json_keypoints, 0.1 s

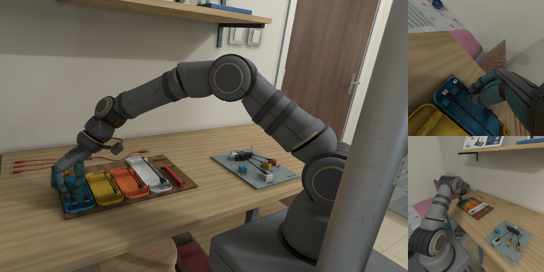R 462 402 35, 0 0 -100, 2 100 0, 1, tips 13 33 105, 20 46 106, 5 47 105. Base. Camera -179 476 409, 77 -54 -33, -55 -83 9
{"arm": {"points": [461.4, 401.3, 154.8, 461.6, 391.3, 34.8, 461.9, 412.1, 34.9], "thumb": [12.9, 33.1, 104.6], "index": [20.1, 45.9, 105.8], "middle": [5.2, 47.0, 104.9]}, "base": [0.0, 0.0, 0.000]}

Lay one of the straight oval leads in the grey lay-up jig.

{"arm": {"points": [461.5, 401.3, 173.8, 461.8, 391.6, 53.8, 462.2, 411.9, 53.9], "thumb": [12.4, 33.9, 104.6], "index": [19.9, 45.1, 105.6], "middle": [6.0, 46.5, 105.2]}, "base": [-0.1, 0.0, 0.000]}
